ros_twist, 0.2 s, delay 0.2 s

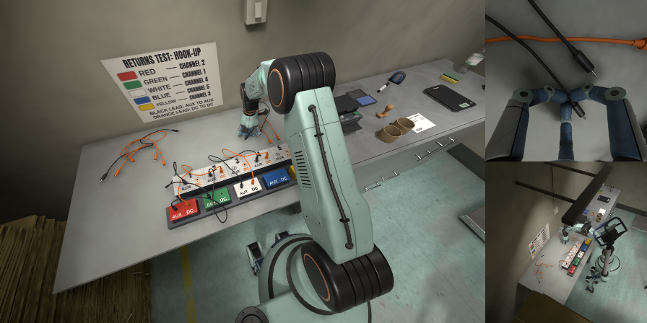R 575 -20 859, 0 0 -100, -92 38 0, 8, tips 0 -8 132, 13 7 132, -12 7 132. Base. Camera 38 189 1503, 51 -17 -85, -31 -95 0

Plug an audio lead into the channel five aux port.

twist: {linear: {x: 0.000, y: 0.000, z: 0.000}, angular: {x: 0.00, y: 0.00, z: 0.00}}
gripper: {position: 0.006}
thumb: {thumb_x: 0.000, thumb_y: 0.017, thumb_z: -0.004}
index: {index_x: 0.000, index_y: 0.000, index_z: 0.000}
middle: {middle_x: 0.000, middle_y: 0.000, middle_z: 0.000}
cmd_vel: {linear: {x: 0.000, y: 0.000}, angular: {z: 0.00}}
